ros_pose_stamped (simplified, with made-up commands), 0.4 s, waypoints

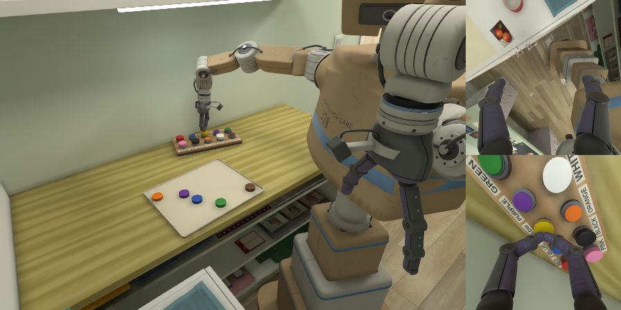R 407 -638 64, 8 -4 -100, 43 90 0, 0, tips 0 -5 144, 0 5 145. L 226 340 370, 0 0 -100, 0 -100 0, 126, tips 0 75 146, 0 -74 147. Base. Camera 465 595 661, -13 -84 -52, -98 17 -3
right_pose: {position: {x: 0.4069, y: -0.6383, z: 0.0636}, orientation: {x: 0.220, y: 0.974, z: -0.012, w: 0.045}}
right_gripper: {position: 0.0000}
right_thumb: {thumb_x: 0.0000, thumb_y: -0.0052, thumb_z: 0.1440}
right_index: {index_x: 0.0000, index_y: 0.0051, index_z: 0.1451}
left_pose: {position: {x: 0.2263, y: 0.3398, z: 0.3698}, orientation: {x: -1.000, y: 0.000, z: 0.001, w: 0.000}}
left_gripper: {position: 0.1261}
left_thumb: {thumb_x: 0.0000, thumb_y: 0.0746, thumb_z: 0.1460}
left_index: {index_x: 0.0000, index_y: -0.0741, index_z: 0.1465}
base: {forward: 0.0000, left: 0.0000, turn_left: 0.000}

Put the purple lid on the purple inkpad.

right_pose: {position: {x: 0.4171, y: -0.5973, z: 0.0900}, orientation: {x: 0.220, y: 0.974, z: -0.012, w: 0.046}}
right_gripper: {position: 0.0476}
right_thumb: {thumb_x: 0.0000, thumb_y: -0.0322, thumb_z: 0.1460}
right_index: {index_x: 0.0000, index_y: 0.0321, index_z: 0.1471}
left_pose: {position: {x: 0.2243, y: 0.3407, z: 0.3700}, orientation: {x: -1.000, y: 0.000, z: 0.000, w: 0.000}}
base: {forward: 0.0002, left: 0.0000, turn_left: 0.001}
